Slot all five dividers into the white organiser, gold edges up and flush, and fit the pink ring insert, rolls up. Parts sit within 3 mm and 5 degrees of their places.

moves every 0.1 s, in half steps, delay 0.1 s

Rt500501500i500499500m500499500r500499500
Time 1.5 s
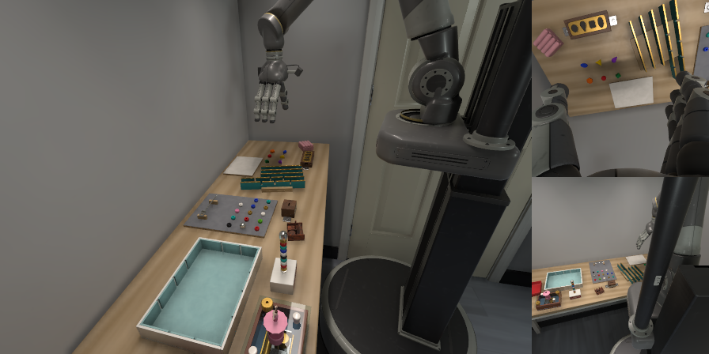C529 R507562491500600500454500411152t500408676i530590678m500590678r470590678e579441447

R499504494500498500500t500509500i500491500m500491500r500491500
R497510482500496500500t500512500i500488500m500488500r500488500
R494518466500492500500t500511499i500489499m500489499r500489499
R493528449500488500500t500508499i500490499m500490499r500490499
R490538430498480501500t500507500i500489500m500489500r500489500
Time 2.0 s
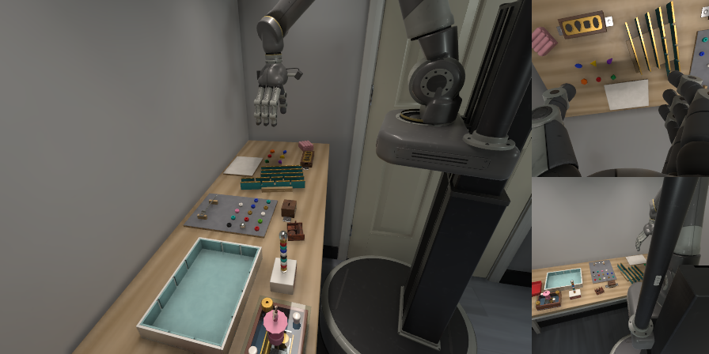C529 R506565486500600500458500409134t500420676i530577678m500577678r470577678e578441446

R488546416498470501500t500507500i500488500m500488500r500488500
R488552405498464501500t500507500i500488500m500488500r500488500
R485554400498462501500t500507500i500488500m500488500r500488500
R485554400498466501500t500508499i500488500m500488500r500488500
R486554406498474501500t500508499i500488500m500488500r500488500
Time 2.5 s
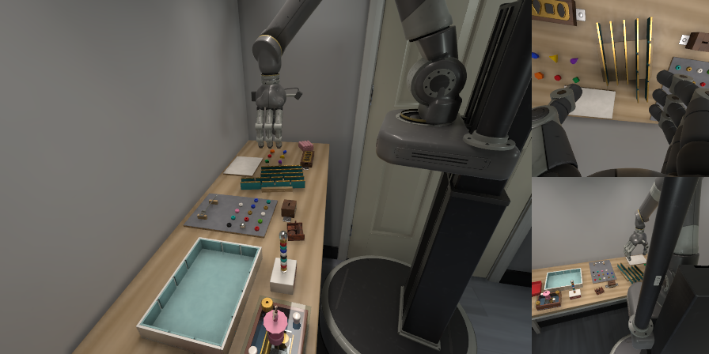C529 R502579461500600499487499401107t500429676i530560678m500560678r470560678e573442443

R489550422498484501500t500509499i500488500m500488500r500488500
R492548445t500510500i500488500m500488500r500488500
R496542469t500511500i500488500m500488500r500488500
R500532489t500512500i500488500m500488500r500488500
R501518497t500511500i500488500m500488500r500488500
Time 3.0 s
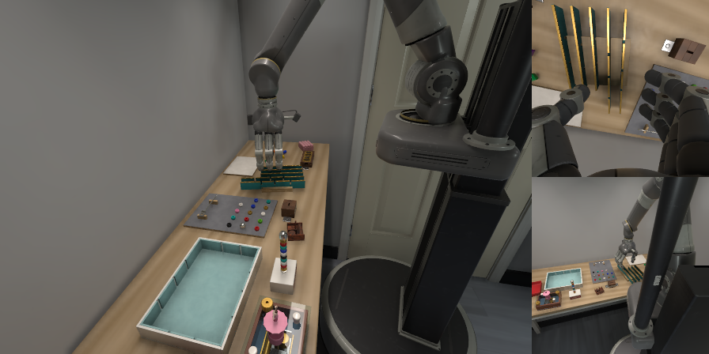C529 R500592445501600498497498400076t500442676i530542678m500542678r470542678e564447440

R500506500t500512500i500488500m500488500r500488500
Rt500512500i500488500m500488500r500488500
Rt500512500i500488500m500488500r500488500
Rt500512500i500488500m500488500r500488500
Rt500512500i500495500m500495500r500495500
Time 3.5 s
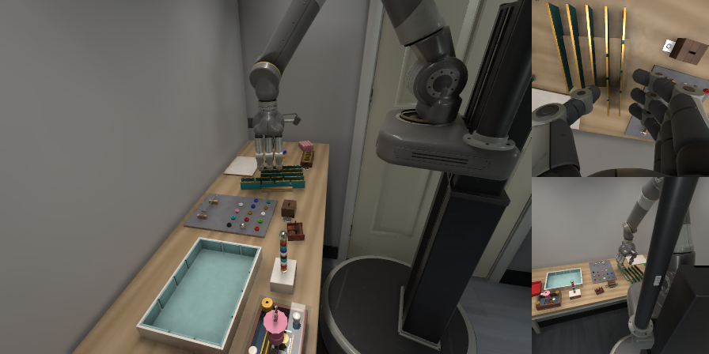C529 R500594445500600498497498400043t500459676i530524678m500524678r470524678e562448440

Rt500512500i500495500m500495500r500495500
Rt500512500i500497500m500497500r500497500
Rt500512500
Rt500501500
Rt500505498i500496499m500496499r500496499
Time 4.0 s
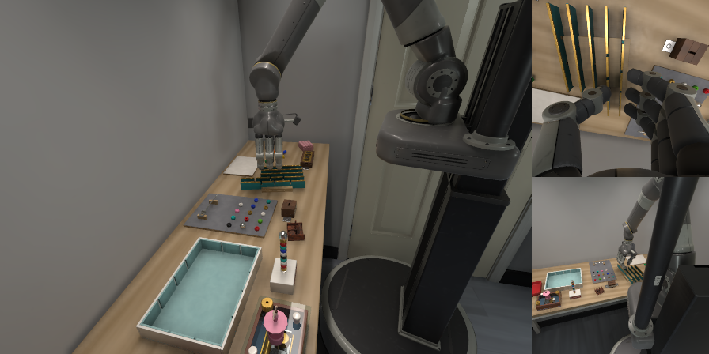C529 R500594445500600498497498400019t500475676i530518678m500518678r470518678e562448440

Rt500503500i500499500m500499500r500499500
Rt500505500
Ri500501500m500501500r500501500
Rt500501500
Rt500505498i500498499m500498499r500498499
Rt500501500i500499500m500499500r500499500
Rt500504499i500498500m500498500r500498500
Rt500505498i500498499m500498499r500498499
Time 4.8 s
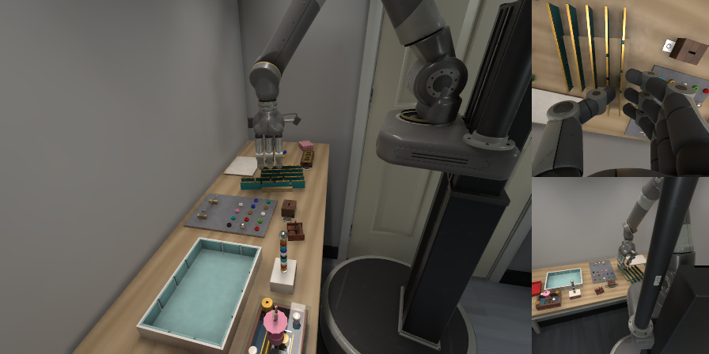C529 R500594445500600498497498400011t500481675i530515678m500515678r470515678e562448440

Rt500500501i500502500m500502500r500502500
hold
hold
R502514499
R505532496
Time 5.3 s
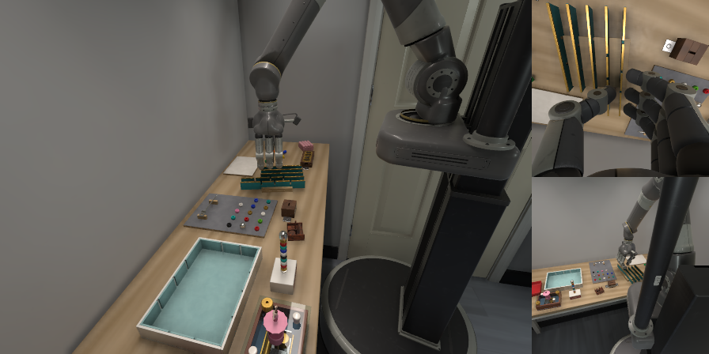C529 R500594445500600498497498400012t500481676i530517678m500517678r470517678e562448440

R505550491503498501500
R507558491
R506554493
R501544497
R499530498
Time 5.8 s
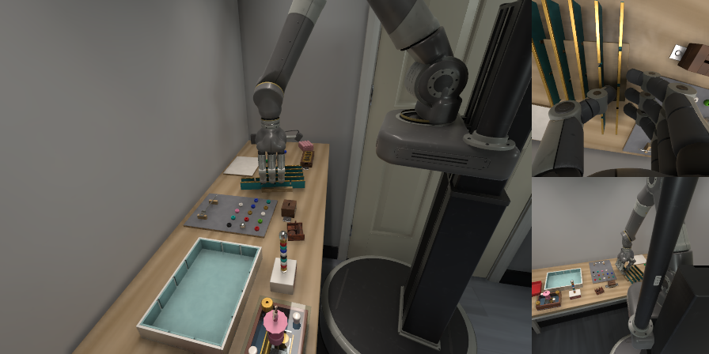C529 R501608443500600499498499400013t500481676i530517678m500517678r470517678e554454440

R499518498
R502508499
hold
R500500500
hold
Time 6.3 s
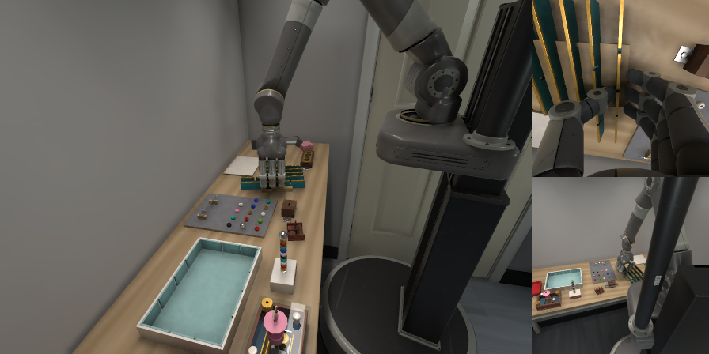C529 R501611443500600499498499400013t500481676i530517678m500517678r470517678e551456441

hold
hold
hold
hold
hold
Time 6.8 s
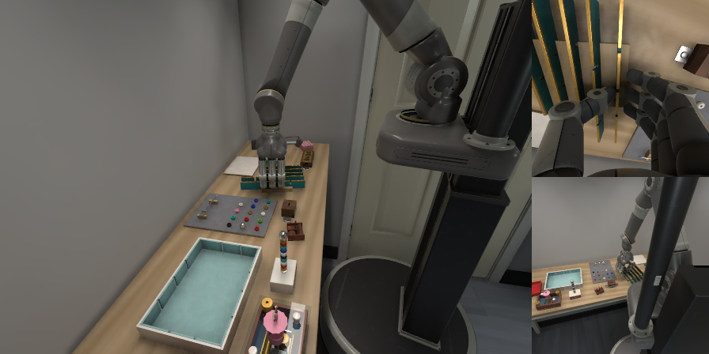C529 R501611443500600499498499400013t500481676i530517678m500517678r470517678e551456441

R501500502t500505500i500496500m500496500r500496500
R499502503
R499502503t500505500
R499500503t500505500i500496500m500496500r500496500
R502500504t500505500i500496500m500496500r500496500
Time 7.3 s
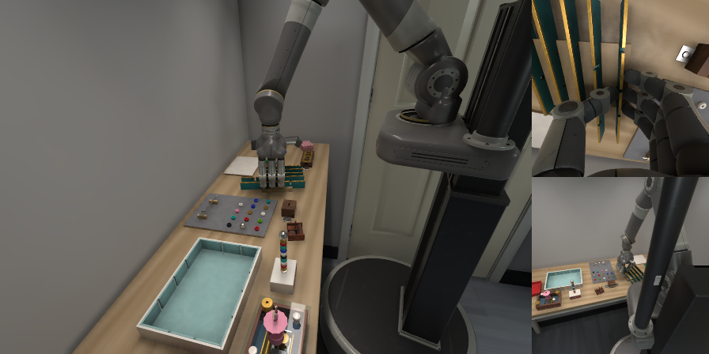C529 R501612443500600499498499400005t500486676i530513678m500513678r470513678e550456441

R501498502t500505500i500496500m500496500r500496500
R501484497t500501499i500501500m500501500r500501500e509490492
R500468496t500508496i500497498m500497498r500497498e521482489
R500446496t500515492i500493497m500493497r500493497e537472491
R499432492499502498500t500520490i500490496m500490496r500490496e547466489
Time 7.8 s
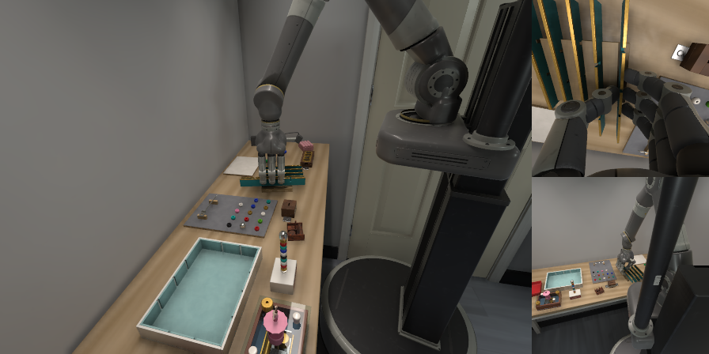C529 R501607443500600499498499400000t500488676i530512678m500512678r470512678e553454440

R486428462497512499500t500518491e539470475
R471438427497522499500e525480461
R458460403499538498500
R455482389497552499500
R453494385496562500500
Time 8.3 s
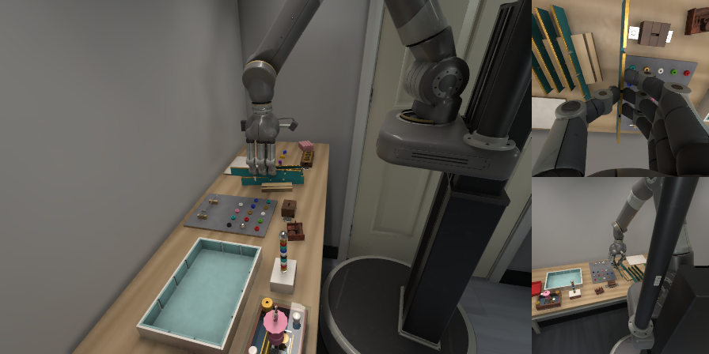C529 R494591426500600498475498403000t500489675i530511677m500511677r470511677e561448431

R454498387496568500500
R457500390494572501500
R457500394494572502500
R458500396495572504500
R460500395495570504500
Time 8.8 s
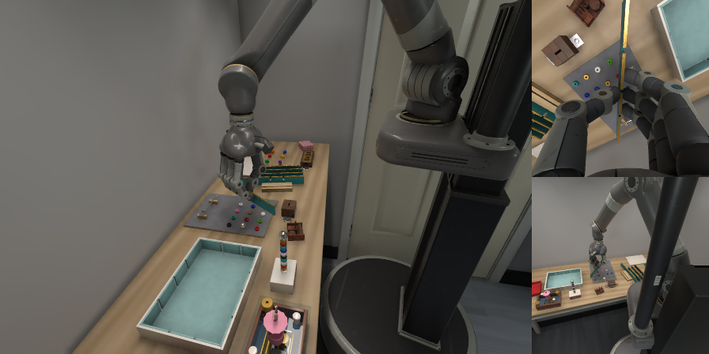C529 R481591395497600495421494439000t500489675i530511677m500511677r470511677e555453414

R458498392495570504500e496528419
R456498391495570504500e500536413
R455500384496568506500
R455502384498564505500
R457506388498554505500
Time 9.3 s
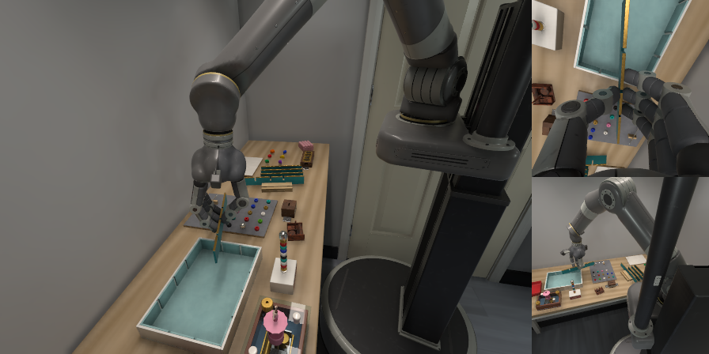C529 R469591364490599496400490502000t500489675i530511677m500511677r470511677e553463392

R458512396500540504500
R467520416499522503500
R476530443
R486532473
R495528493
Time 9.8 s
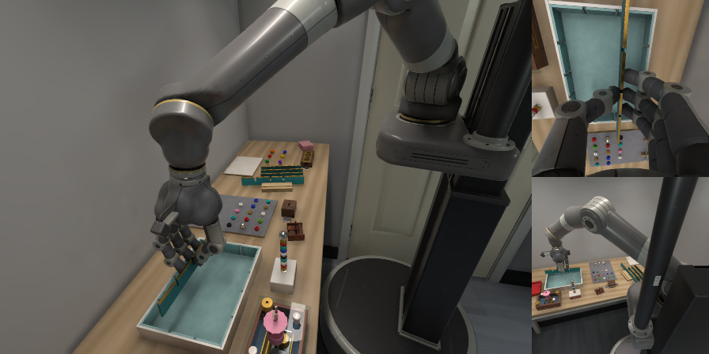C529 R460596341488599499404489527000t500489675i530511677m500511677r470511677e550480375

R500514500
hold
hold
hold
R499500503
hold
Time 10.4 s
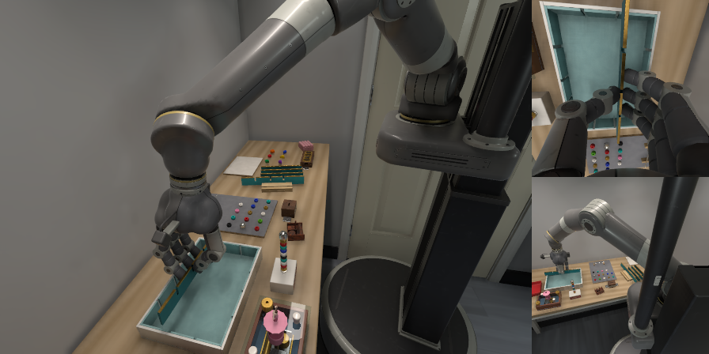C529 R460599341487599498404488526000t500489675i530511677m500511677r470511677e549482374

R500500504
hold
hold
hold
R502500499
R504504500
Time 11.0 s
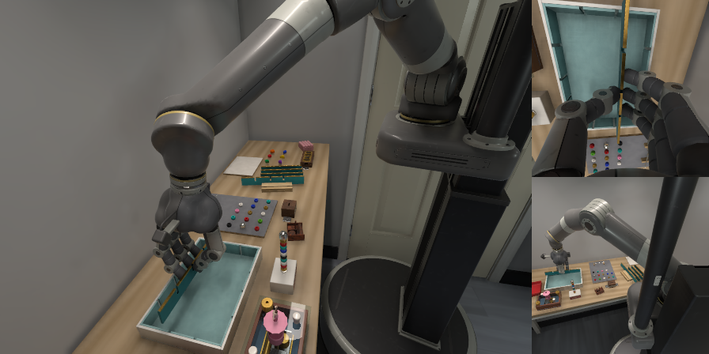C529 R459599341487599498404488526000t500489675i530511677m500511677r470511677e548482374

R507508501
R507508501500498500500
R504506500
R500508500
R500510500
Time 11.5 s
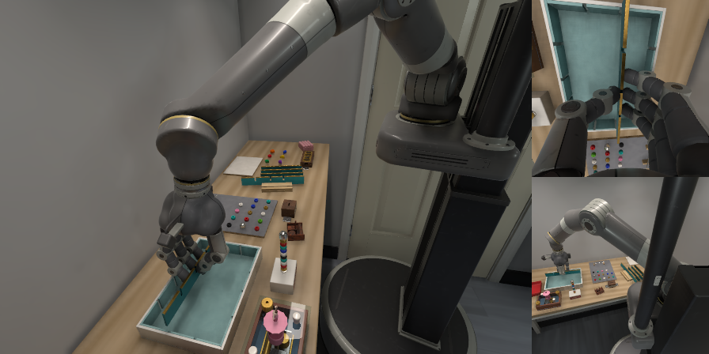C529 R461601342487599498404488525000t500489675i530511677m500511677r470511677e549482374

R500510500
R500510500
R501508502
R502506506502500499500
R502506504504500498500
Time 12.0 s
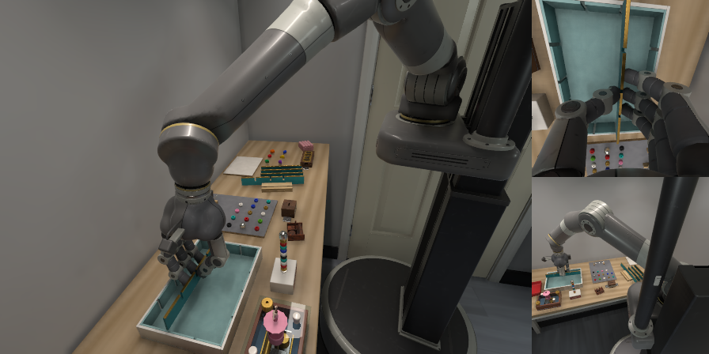C529 R461604341487599498404488525000t500489675i530511677m500511677r470511677e548484374

R501508502506500498500
R500510500506500499500
R499512498
R499512498
R500510500500500500500t500516492i500490496m500490496r500491496
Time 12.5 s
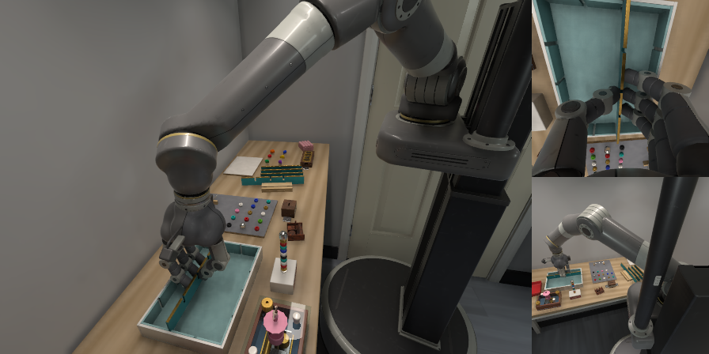C529 R461606342489599503404488525000t500489675i530511677m500511677r470511677e548487372

R500510500
R500510500
R500512500
R501512502
R500510500
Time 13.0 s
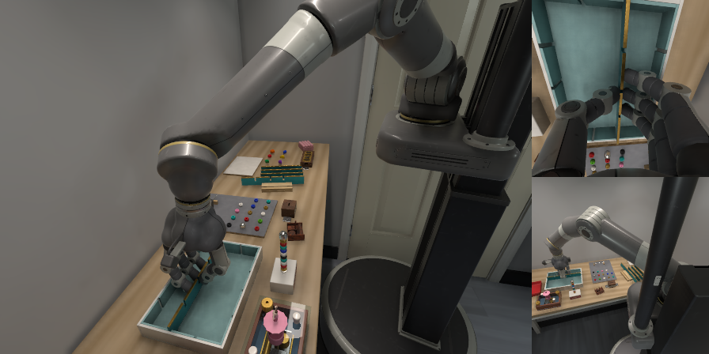C529 R461609342489599503404488525000t500489675i530511677m500511677r470511677e547489371

R500508500
R500508500
R500506500
hold
hold
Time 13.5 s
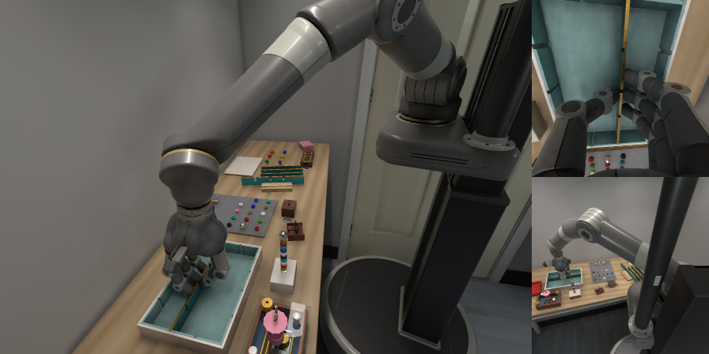C529 R461612342489599503404488525000t500489675i530511677m500511677r470511677e546490371

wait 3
R502500499
hold
hold
Rt500516493m500491496
R500498500t500508497i500495498m500496498r500496498
Rt500499500i500501500m500501500r500501500
R500498500t500498500i500502500m500502500r500502500
R500496500t500497500i500503500m500503500r500503500
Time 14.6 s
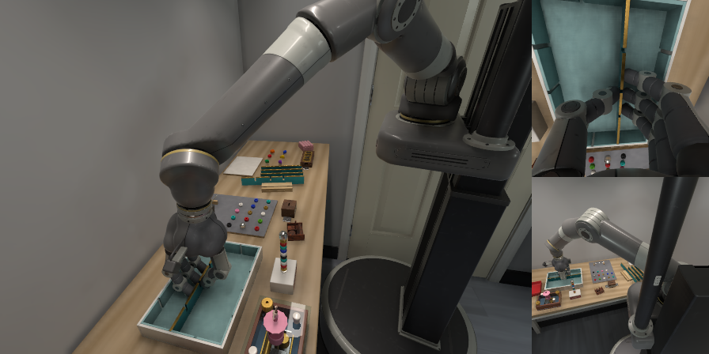C529 R461612342489599503404488525000t500488676i530512678m500512677r470511677e546490371

R500488500t500497500i500504500m500503500r500503500
R500474500t500497500m500503500r500503500
R501454502t500496500i500502500
R503438507499502498500t500496500
R513432531499508498500i500501500m500501500
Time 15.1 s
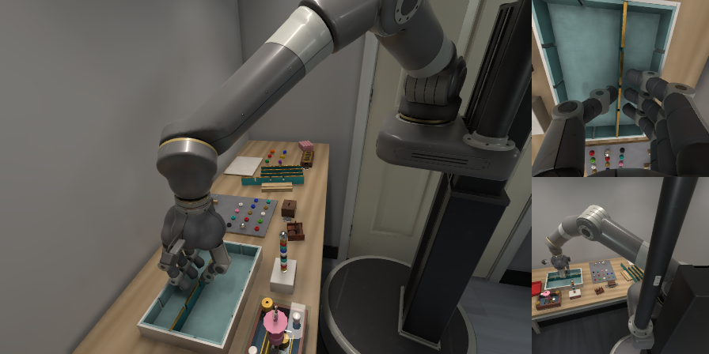C529 R461606342488599503404488525008t500484676i530516678m500516678r470515677e548487372

R523434560502516499500r500501500
R532450586502524499500e538434523
R538470604500532500500e534440524
R539488612500538500500
R542494613501544497500
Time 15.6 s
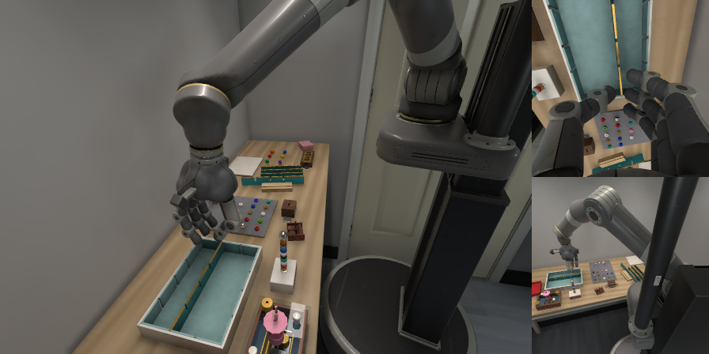C529 R468591359489599504410488542012t500481676i530517678m500516678r470516677e556470378

R541498611501546497500
R541500611502548499500
R542500613502550499500
R541500611502550499500
R539500612502550499500
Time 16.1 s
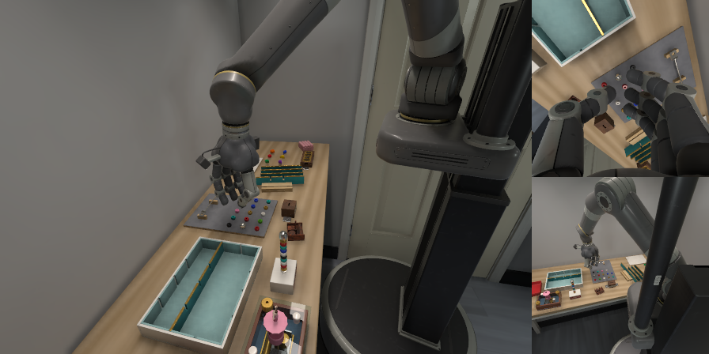C529 R479591390492599508437489577012t500481676i530517678m500516678r470516677e562460386

R539500612502550499500
R541500611501548497500e502490519
R541500611501544497500e498492520
R539502612502540499500e494492527
R539504612500536500500e489494531
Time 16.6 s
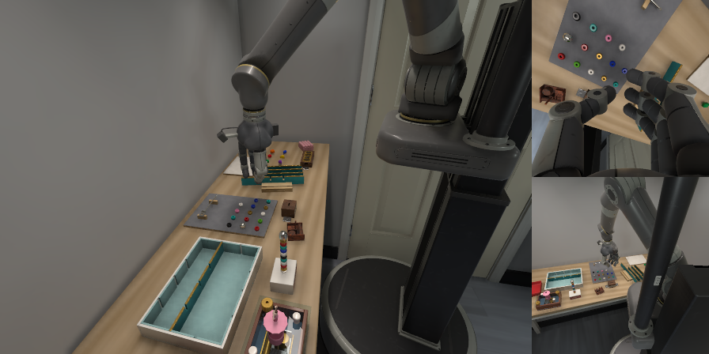C529 R491591421497599511478489597012t500481676i530517678m500516678r470516677e563455393

R538510604500530500500e483496531
R534518594502522499500
R525528570502510499500
R518536547
R509534522
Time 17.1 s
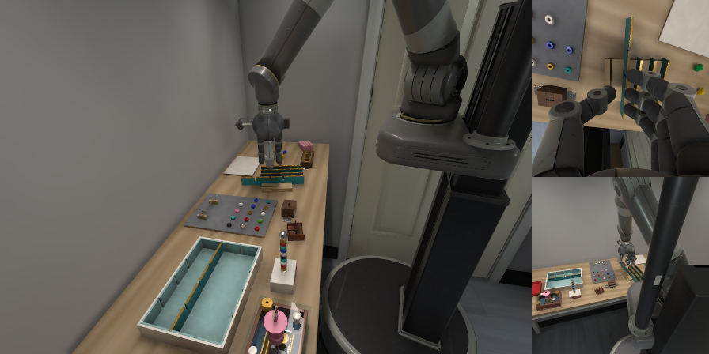C529 R500595448500599511502489599012t500481676i530517678m500516678r470517677e558455402

R502528506
R500514500
hold
hold
R499516503
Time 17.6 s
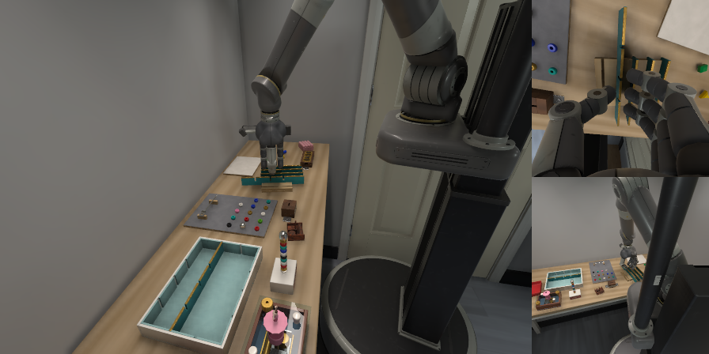C529 R502601451500599512502488599012t500481676i530517678m500516678r470517677e553457404

R498532505502502499500
R499538503
R499536498
R500530496
R500520496
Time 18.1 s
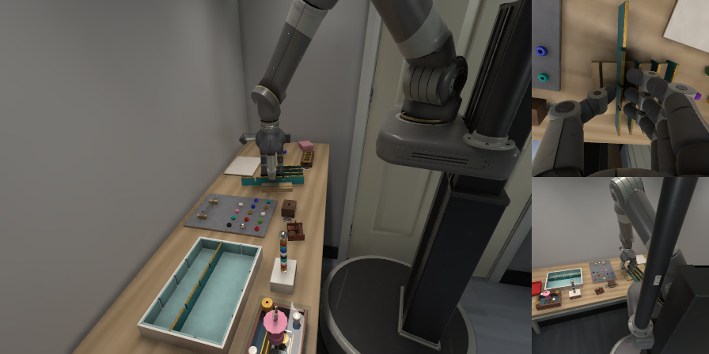C529 R501608451501599512503487599012t500481676i530517678m500516678r470517677e548462404

R500510496
hold
hold
hold
hold
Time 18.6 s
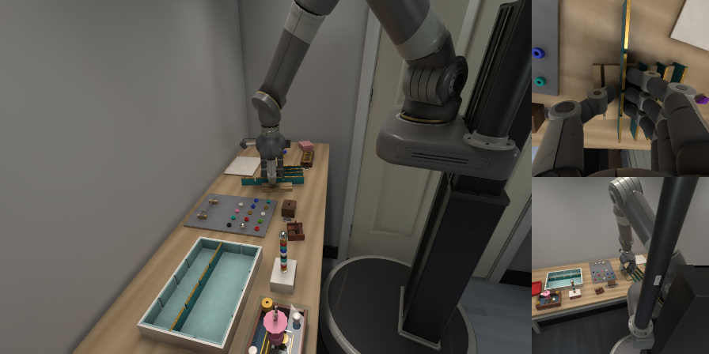C529 R501611450501599513503487599012t500481676i530517678m500516678r470517677e547464404

hold
hold
hold
hold
hold
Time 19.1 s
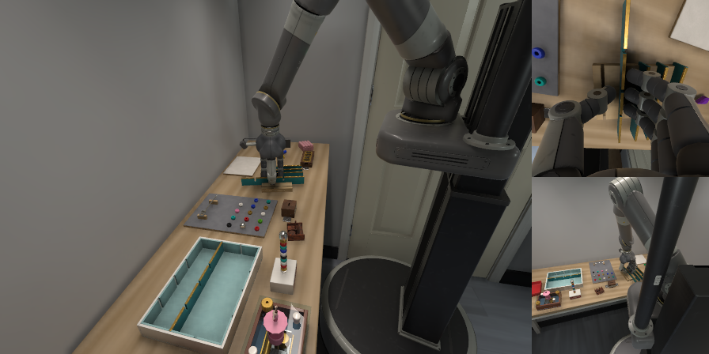C529 R501611450501599512503488599012t500481676i530517678m500516678r470517677e547464404

hold
hold
hold
R501500502t500504500i500496500m500497500r500497500
R499502503t500505500m500496500
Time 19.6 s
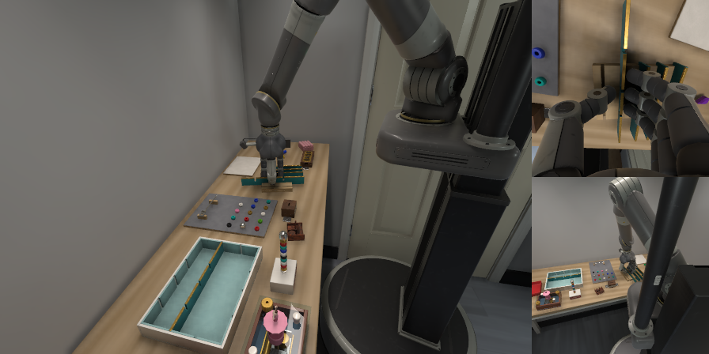C529 R501611450501599512503488599012t500481676i530517678m500516678r470517677e547464404

R499502503i500496500
R501500502t500505500i500495500m500496500r500497500
R502500504t500505500m500496500r500497500
R502496504t500505500i500495500m500496500r500497500
R499484498t500499500i500499500m500501500r500496501
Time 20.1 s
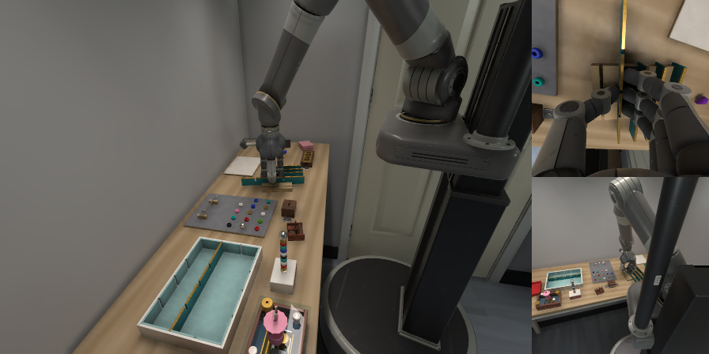C529 R501612451501599512503487599002t500487676i530511678m500512678r470513678e546464404

R499468494t500504498i500498499m500498499r500499500
R500448496t500512494i500494497m500494497r500496498
R500432496500498500500t500520490i500491496m500491496r500493496
R496416480500494500500t500520490i500490496m500490496r500491496
R490410456500488500500
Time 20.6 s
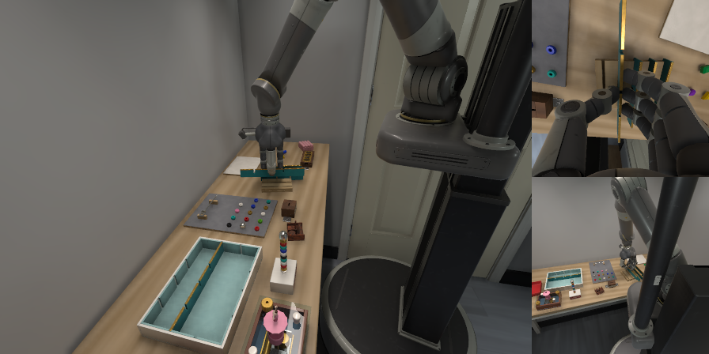C529 R501600450500599512502488599000t500488675i530510678m500511677r470512678e554457403

R480426424500478500500r500491496
R474450398500468500500
R470474384500462500500
R470490378500458500500
R470496378498454501500
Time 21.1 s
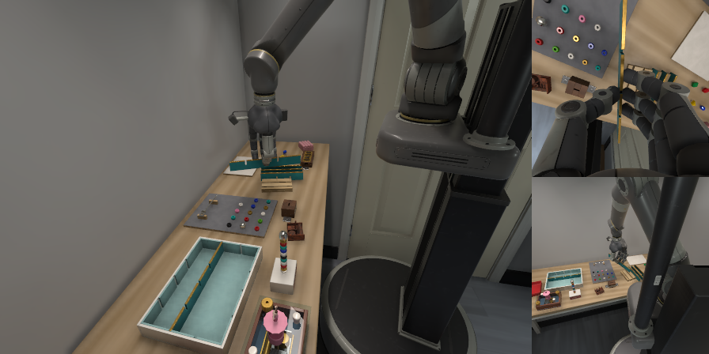C529 R496583428496599512479488597000t500489675i530510678m500511677r470511677e569450397

R471500380498452501500e508508473
R471500382497450503500e503512472
R471500380497450503500
R470500380496450502500
R469500381498450501500
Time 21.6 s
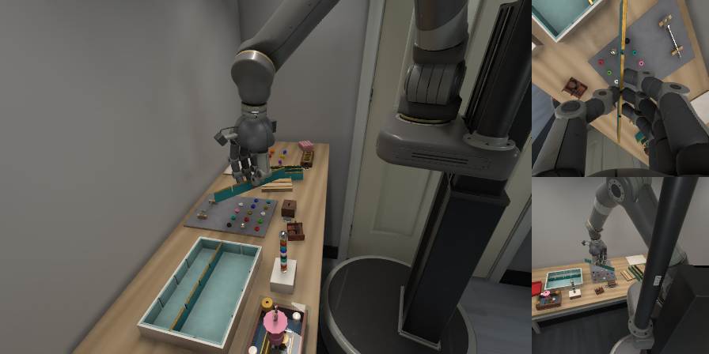C529 R487583394490599508438488577000t500489675i530510678m500511677r470511677e571452389

R469500383496452502500
R471500382496456502500
R469504383496460502500
R469512383496464502500
R471526391498468501500
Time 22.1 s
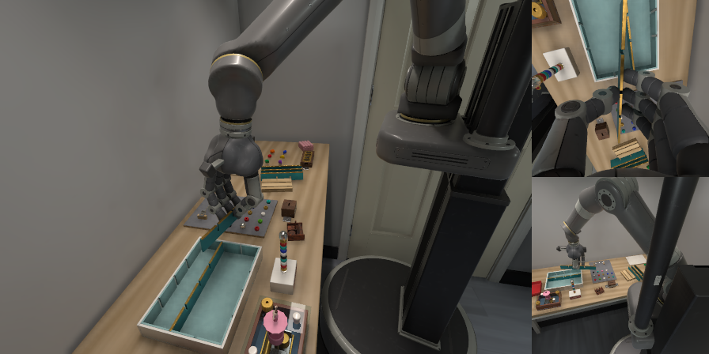C529 R478583361488599501411488543000t500489675i530510678m500511677r470511677e566459382

R475540406498476501500
R483554435496488502500
R490558467
R496548491498500501500
R498532501e493518490
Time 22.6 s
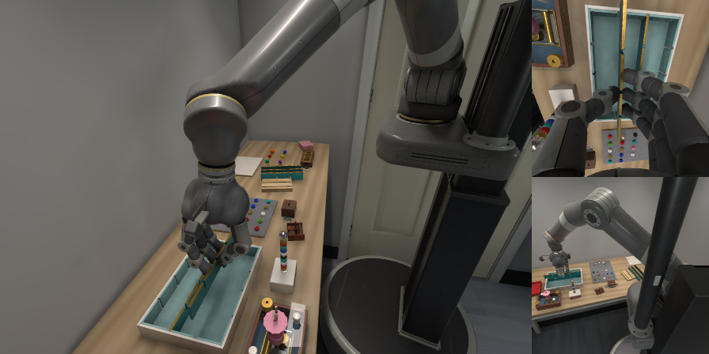C529 R473595339488599498404489526000t500489675i530510678m500511677r470511677e557473373

R501516502
hold
hold
hold
hold
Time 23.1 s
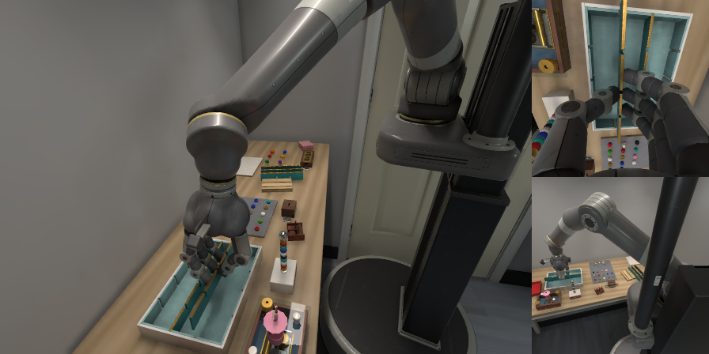C529 R472600339488599498404489526000t500489675i530510678m500511677r470511677e557475372

R500502500500502500500
R502506499502504499500
R504510498
R501510497501502502500
R500510500
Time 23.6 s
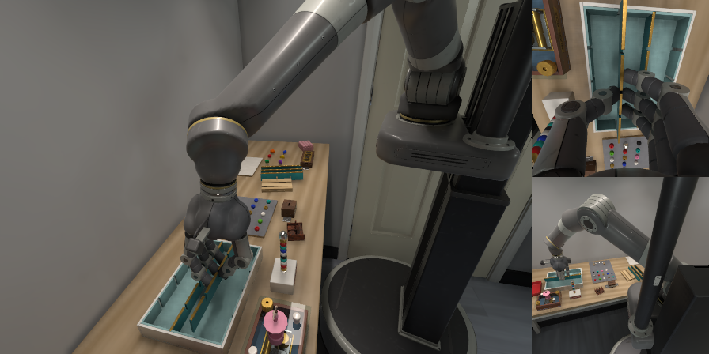C529 R473601338488599499405489528000t500489675i530510678m500511677r470511677e557477371

R501510502
R503510501
R501508502502500499500
R502506504504500498500
R501506502506500498500
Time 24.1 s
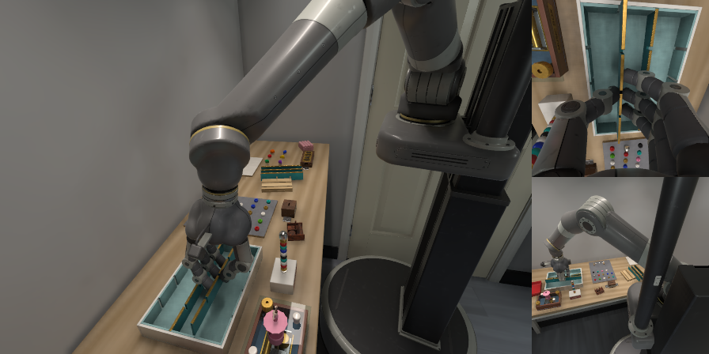C529 R473604339487599500405488528000t500489675i530510678m500511677r470511677e556478370

R501508502507500497500
R500510500
R500512500
R500512500
R500510500
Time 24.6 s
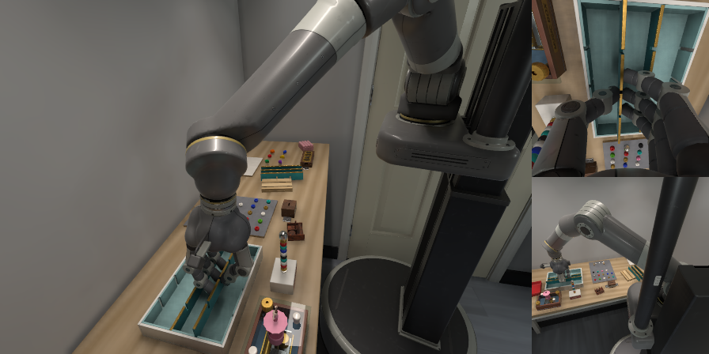C529 R473606339489599504405489528000t500489675i530510678m500511677r470511677e555481368

R500510500t500518492r500491496
R500510500
R500510500
R500512500
R500512500
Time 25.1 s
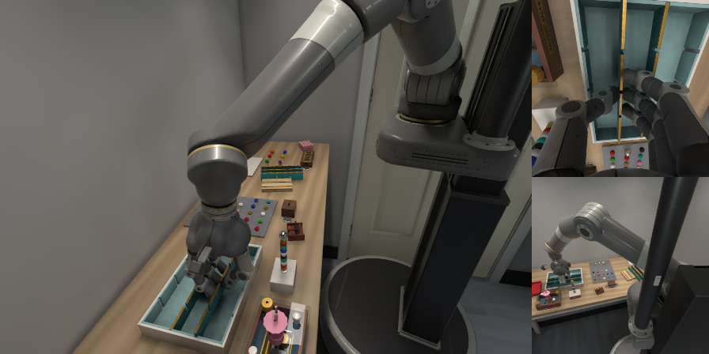C529 R473610339489599503405489528000t500489675i530510678m500511677r470511677e555483367

R500510500
R500506500
hold
R500500500
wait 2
Rt500509496i500495498m500495498r500495498
R500498500t500499500i500499500m500499500r500499500
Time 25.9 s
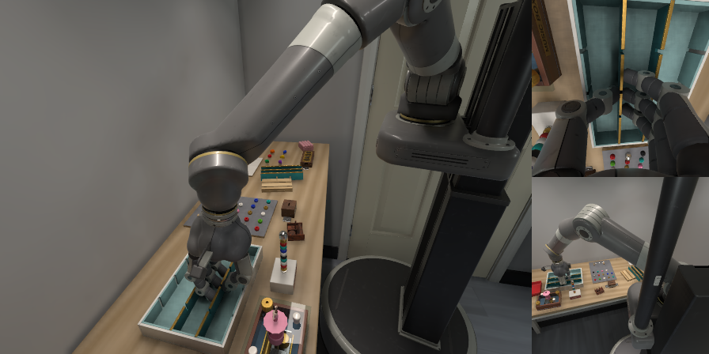C529 R473612338489599503405489528000t500489676i530510678m500511677r470511677e554484367

Rt500498500i500502500m500502500r500501500
R500496500t500498500i500503500m500503500r500503500
R501486502t500497500i500504500m500504500r500504500
R501470502t500495500i500505500m500505500r500505500
R500448500t500495500m500503500
